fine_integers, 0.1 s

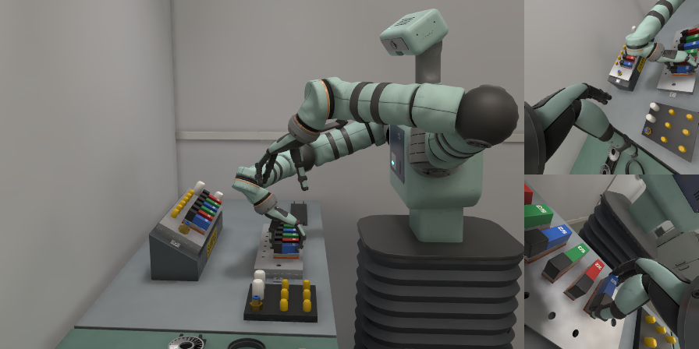R 370 35 60, 1 0 -100, -100 1 -1, 57, tips 13 4 105, 19 77 106, 1 70 105. L 371 298 297, 0 0 -100, -87 49 0, 81, tips 13 10 103, 18 -89 104, 3 -90 105. Base. Camera 344 1320 549, 7 -97 -22, -100 -7 0
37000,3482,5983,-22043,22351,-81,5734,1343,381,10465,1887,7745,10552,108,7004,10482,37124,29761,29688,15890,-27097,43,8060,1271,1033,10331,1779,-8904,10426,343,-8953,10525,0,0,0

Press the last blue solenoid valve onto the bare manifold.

36954,3379,6206,-22152,22298,-8,4409,1343,927,10465,1833,7397,10602,155,6955,10482,36988,28986,27782,14708,-27728,51,7910,1271,583,10481,1779,-8604,10526,343,-8753,10525,4,-20,-1
